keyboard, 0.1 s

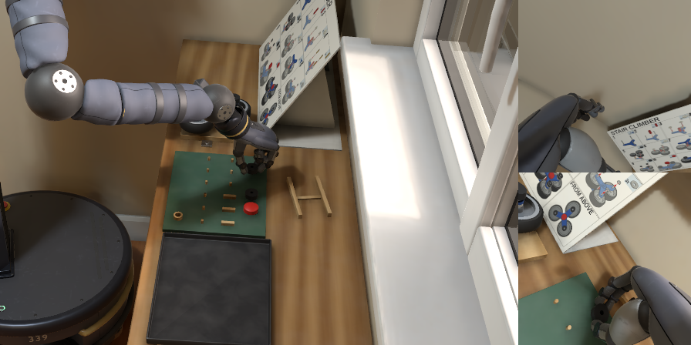R 66 1018 1282, 0 100 0, 87 0 49, 19, tips 15 28 124, 24 62 125, 7 62 125, -10 40 60, -21 39 54. L 102 503 1656, 0 100 0, -97 0 -24, 96, tips 15 12 123, 21 -106 124, 4 -106 125, -13 -107 122, -28 -104 102. Camera 1815, 5 63 78, 100 -8 0

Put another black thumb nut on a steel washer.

R> a7 r7 w8 q3 x15 ring 0 0 -2 little 0 1 -1
